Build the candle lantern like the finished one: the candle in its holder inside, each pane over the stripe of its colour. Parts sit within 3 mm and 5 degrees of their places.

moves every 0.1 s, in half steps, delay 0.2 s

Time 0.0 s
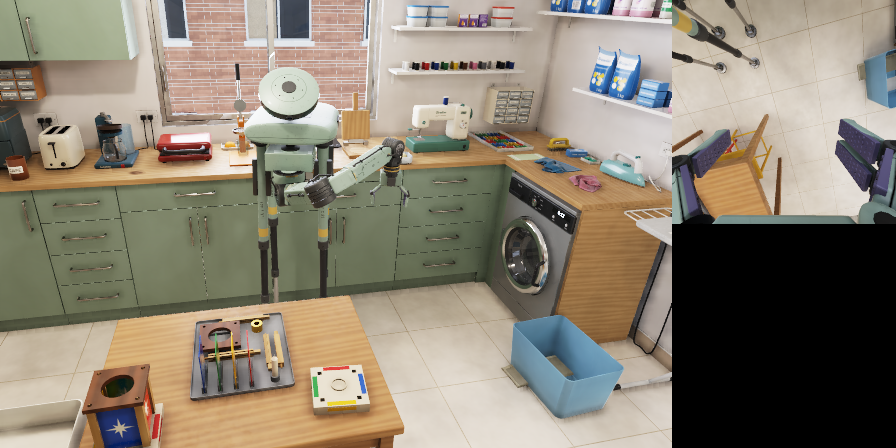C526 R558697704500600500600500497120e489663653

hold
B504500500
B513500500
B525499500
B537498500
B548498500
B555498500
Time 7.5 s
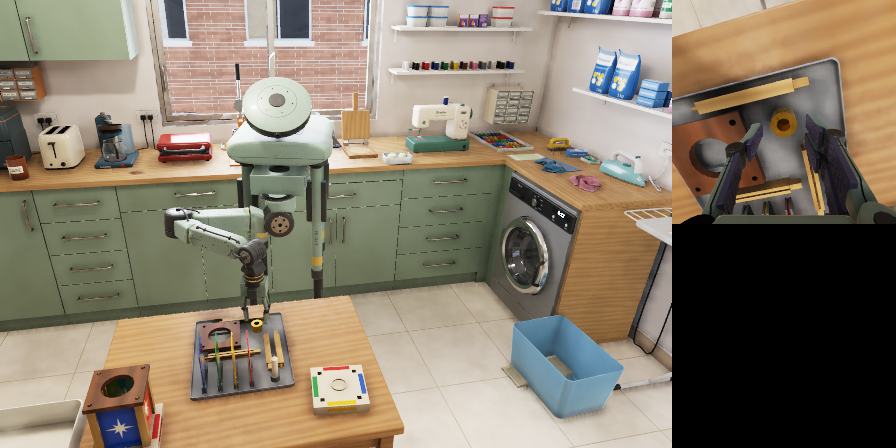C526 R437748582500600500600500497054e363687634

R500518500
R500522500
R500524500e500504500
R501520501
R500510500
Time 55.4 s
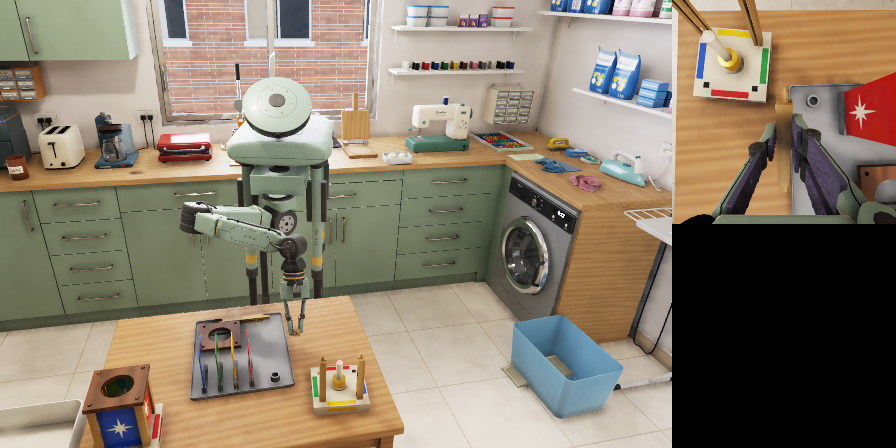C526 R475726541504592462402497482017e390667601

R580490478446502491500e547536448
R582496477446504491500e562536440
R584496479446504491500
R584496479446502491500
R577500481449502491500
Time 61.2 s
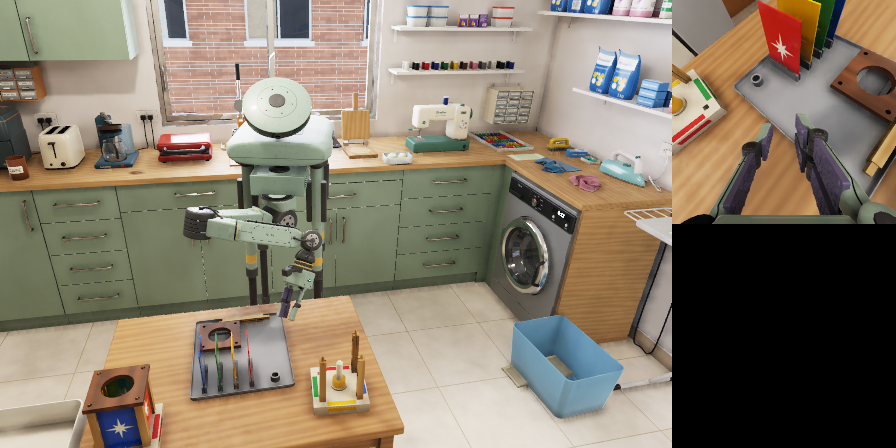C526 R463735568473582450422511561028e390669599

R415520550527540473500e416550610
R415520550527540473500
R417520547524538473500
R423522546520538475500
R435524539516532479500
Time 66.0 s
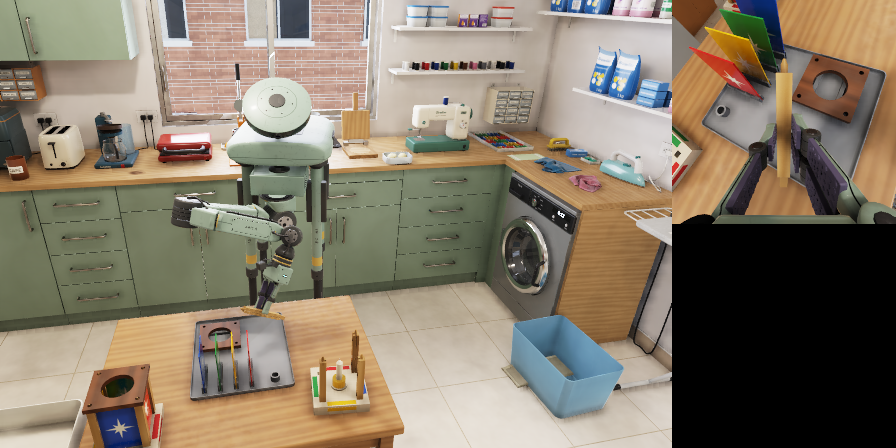C526 R448730567464581453436515575017e379667612

R559498443467466524500
R562498443466466523500
R561498445467466521500e554514455
R560498446468466520500e543524461
R558498445467466519500e547512469
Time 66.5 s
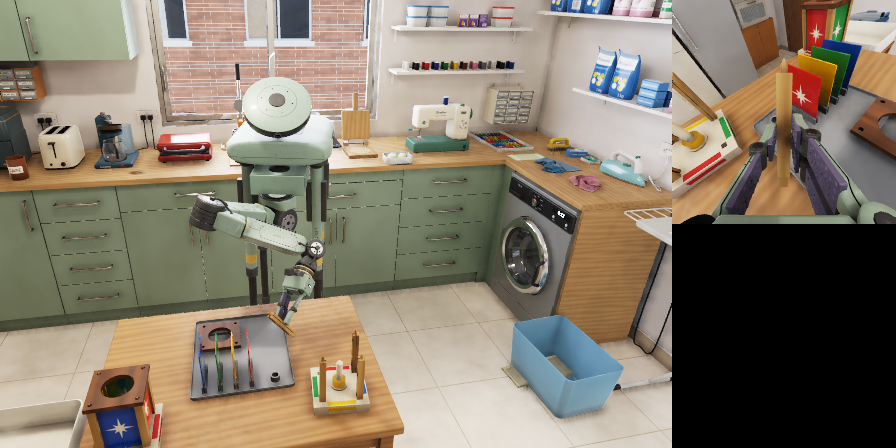C526 R465728551468552421413516546017e401660595

R561498445464464519500e537520471
R558500448465464517500e517540475
R556502450467464516500e505548480
R552504455469468513500e501542484
R543506461474472511500e497544489
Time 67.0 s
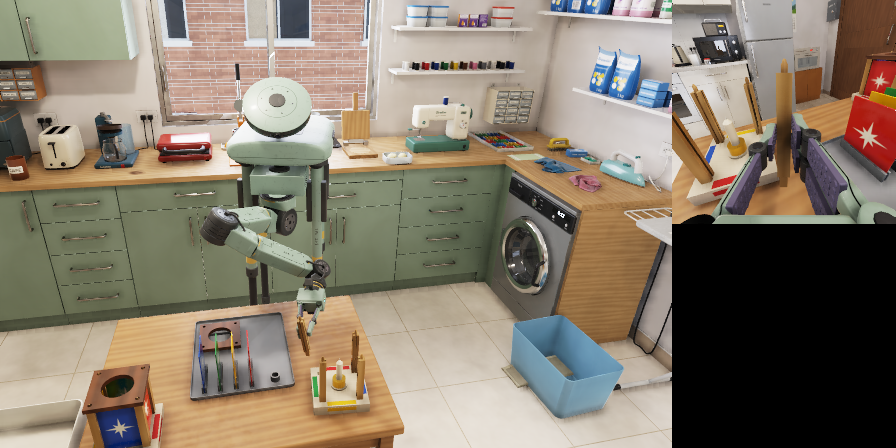C526 R482728537491519402401508511017e412666586

R530510470481478509500e495534493
R516516482488486505500
R505516491
R500512497499498501500
R499506499
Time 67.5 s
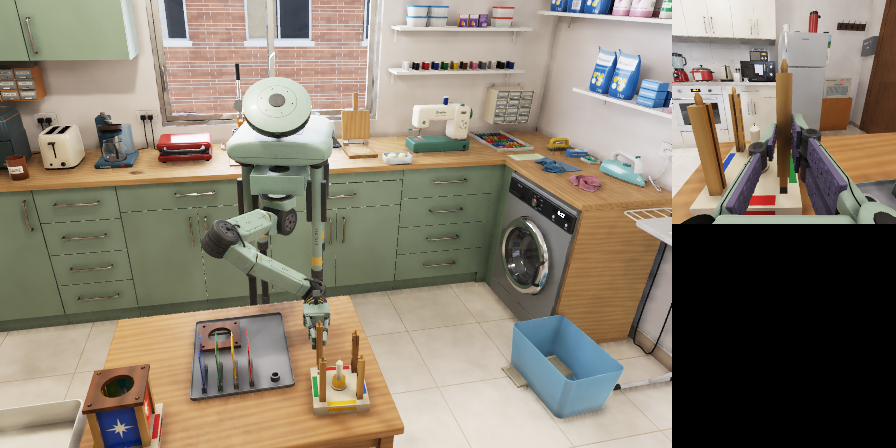C526 R492730529510500401401500490017e413676582

hold
hold
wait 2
R500502500
R500506500
R500508500
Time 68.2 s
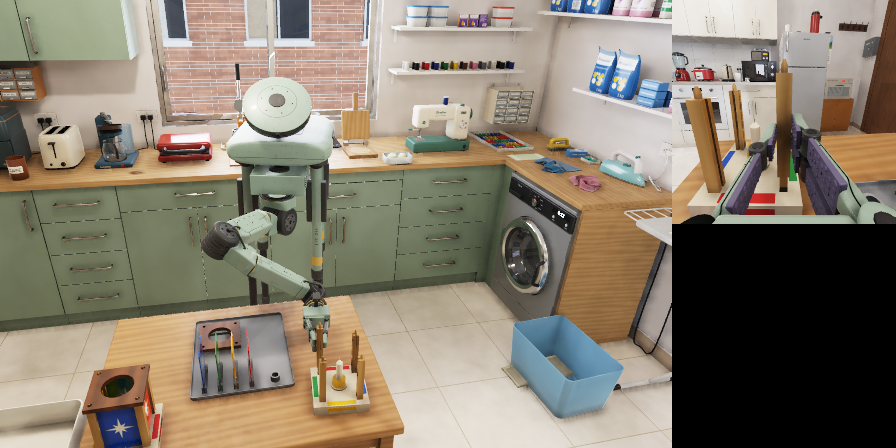C526 R492731528511500401401500489017e413677582

R500510500
R500512500
R500512500
R500510500
R500510500
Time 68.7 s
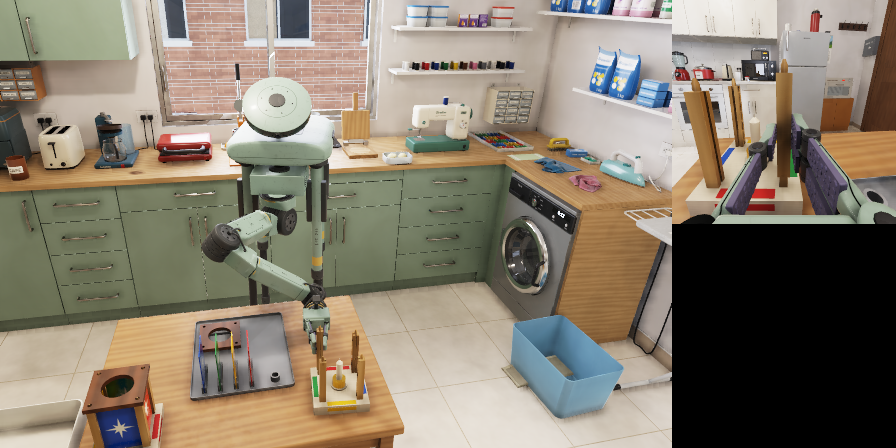C526 R492733528511500401401500489017e413679581

R500512500
R500512500
R500510500
R500512500
R500510500
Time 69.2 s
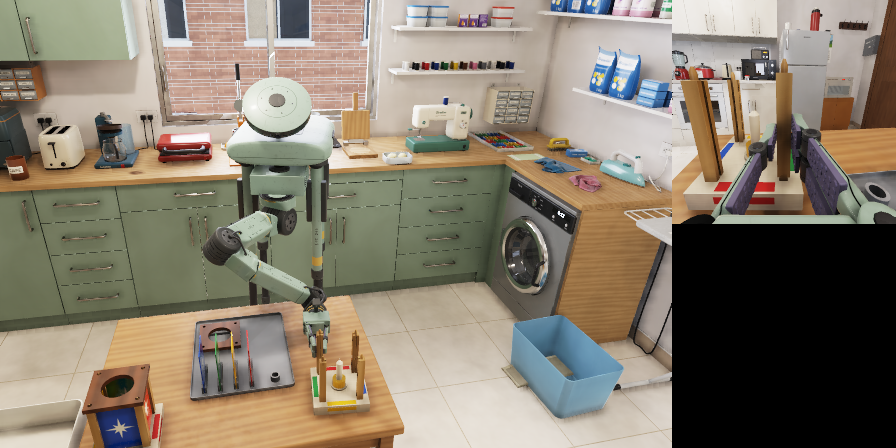C526 R492737528511500401401500489017e414681581

R500508500
R500506500
R500504500
hold
hold
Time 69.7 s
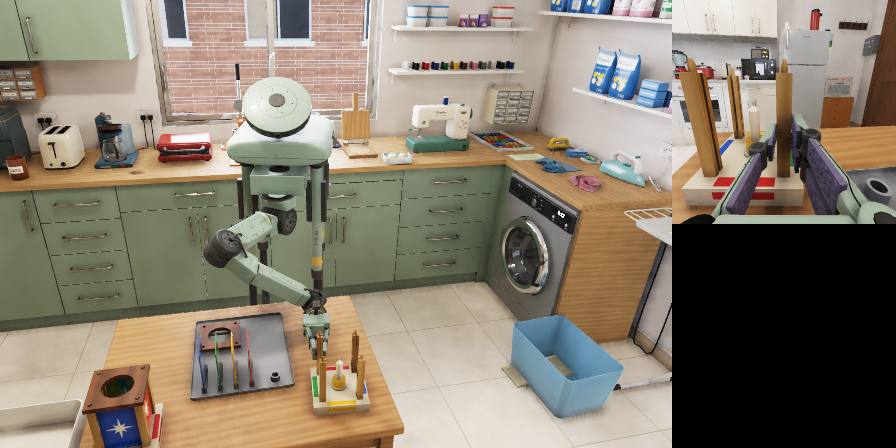C526 R492738528511500401401500489017e414683580

R500500500
hold
hold
hold
R500500500500500500517
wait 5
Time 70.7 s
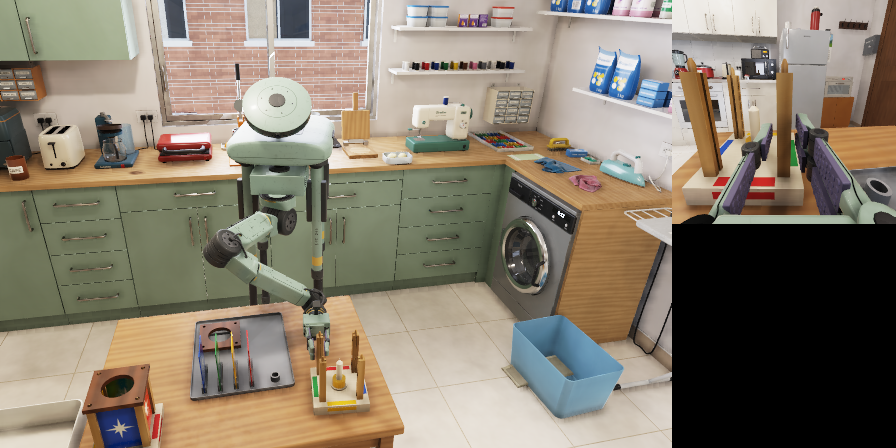C526 R492738528511500401401500489029e414683580

R500500503
R499498507
R499492516
R498480526
R503464532499498499488
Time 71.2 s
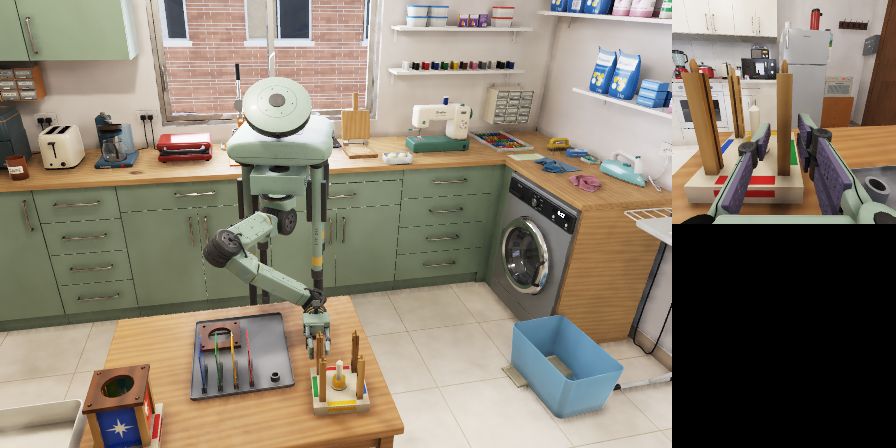C526 R492738530511500401401500489034e414683580

R514444532494496495500
R527430527491496492500
R541420518488494489500e514468499
R552412512487490488500e521466500
R557410508485488487500e514484499
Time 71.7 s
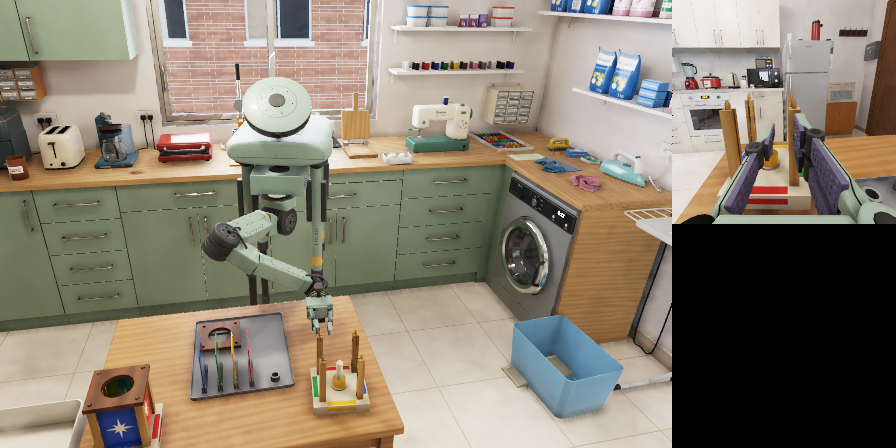C526 R496724537513495401401504486022e414678581

R560408508484488485500e508508497
R558410507484490485500
R557408508484490485500
R554406511484488485500
R550404516484488482500e514504494
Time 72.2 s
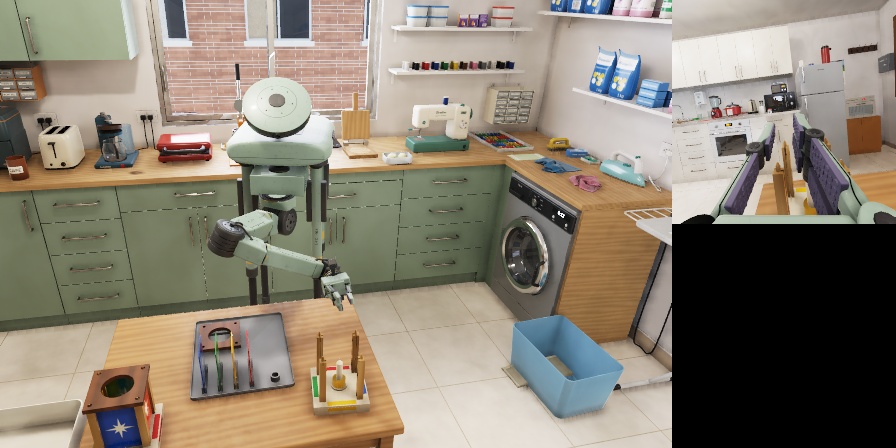C526 R511699540521479405404514476022e418674581

R544404520484490482500e512512492
R537404525485490484500
R535400529484490482500
R533398532484490482500e521488498
R531400531484490482500e519506493
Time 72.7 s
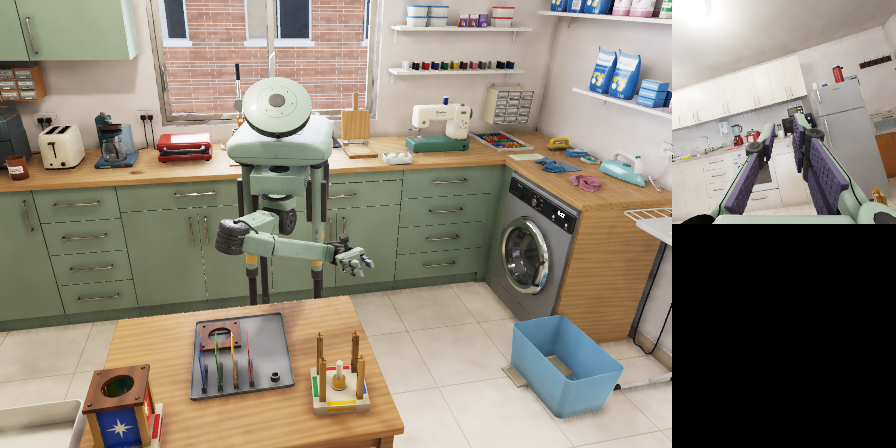C526 R524672545526462411410524464022e423672580

R530404530485490484500e524502495
R526402531484492482500
R522400536484492482500
R515402537485492481500e524500495
R509400541485490481500e522508493
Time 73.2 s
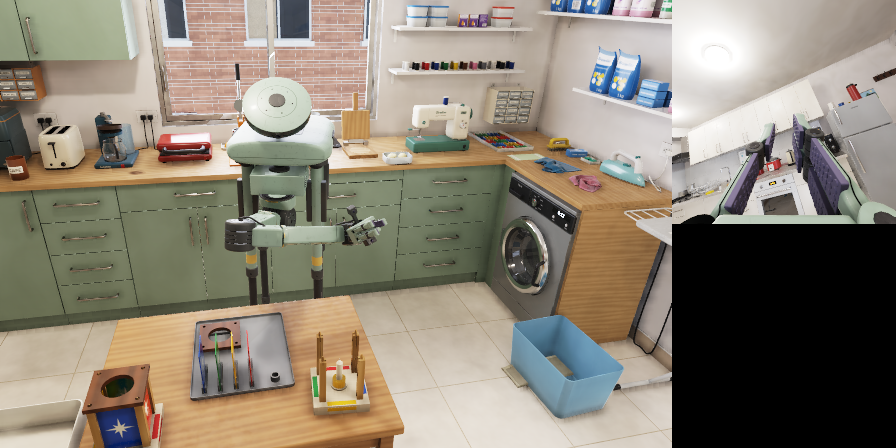C526 R532645554525445420418532453022e429670578

R501402541485492481500
R497402545485492481500
R497402545486492479500e530498497
R497402545485492478500e535504494
R492406544485494478500
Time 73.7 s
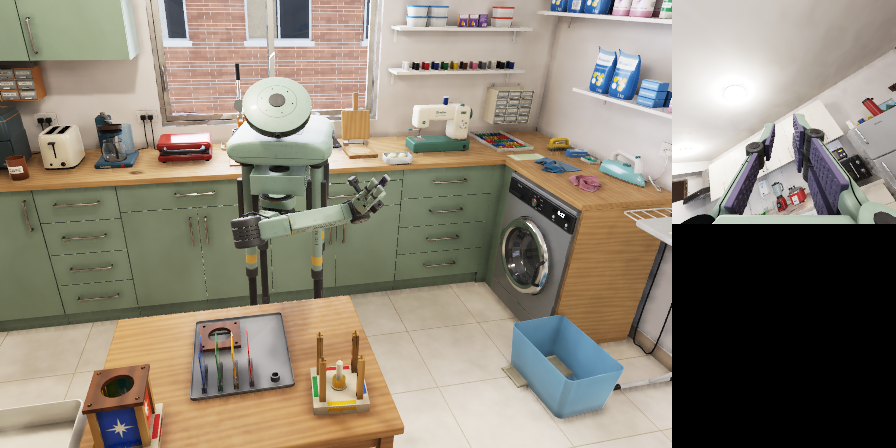C526 R533620564520433429428539443022e435667578

R484404548485494478500
R476408551488494478500e530494500
R467410548487494475500e534500498
R461416546487494475500
R459412552487494475500e524482506
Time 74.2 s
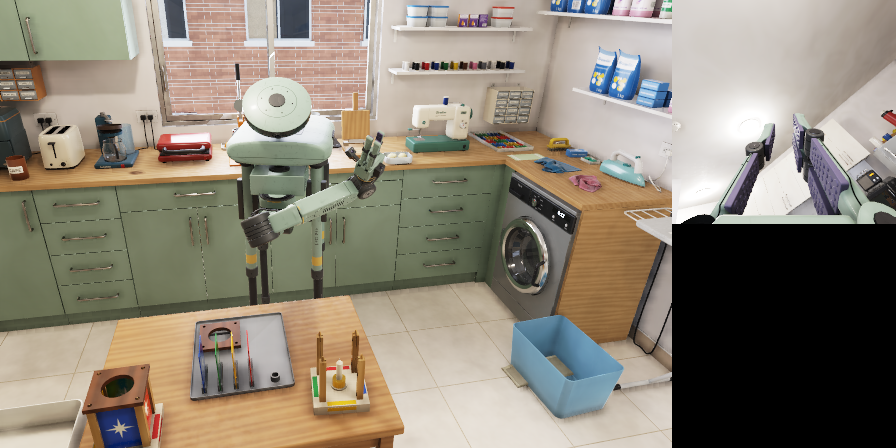C526 R529591578508420440442545432022e445665578

R457414550487494475500e538496502
R454418548487494475500e534488507
R446424545489494474500e530484508
R436426547490494472500e537492507
R429432543490496472500e530488508
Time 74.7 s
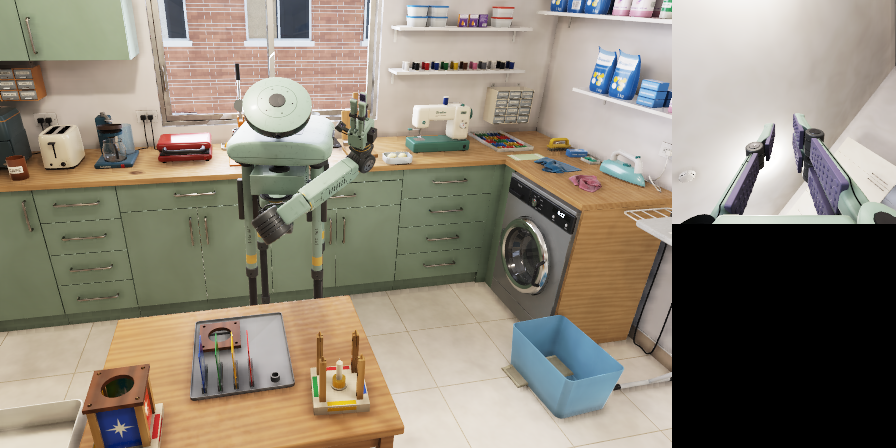C526 R517567591491414449457549424022e453661579

R424438539491496471500e526484510
R420440541491494471500e533486511
R418444540491494471500e530482514
R414450533493496469500e538486515
R407458529494496468500e533486514
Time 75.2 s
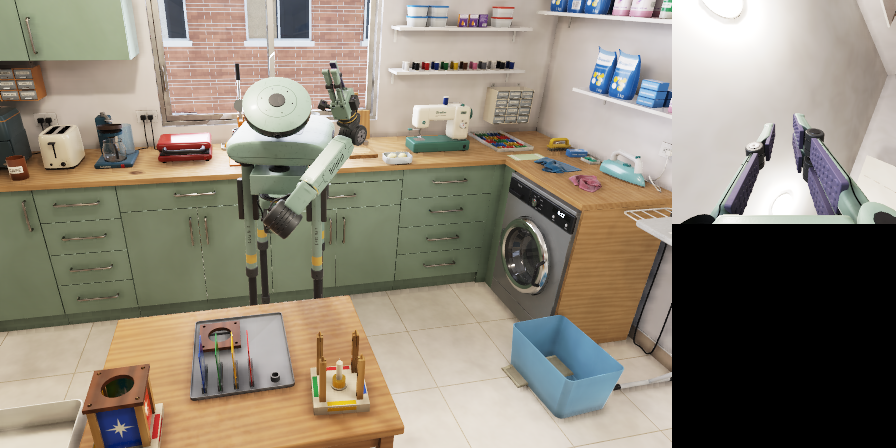C526 R496549603470416455476552418022e462658582

R401468523497496468500
R399476519498496466500
R398480518498496466500e507476517
R396486514498496466500e522484517
R397496507500496467500e516484515
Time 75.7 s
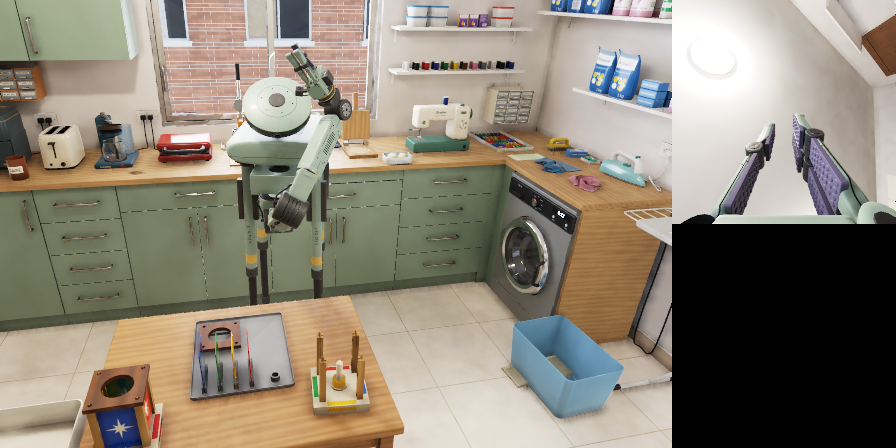C526 R469539610447427456496554416022e467652586

R397506501503496467500
R395516494504496466500
R395524488504496466500
R397528485507496466500
R400534482508494467500
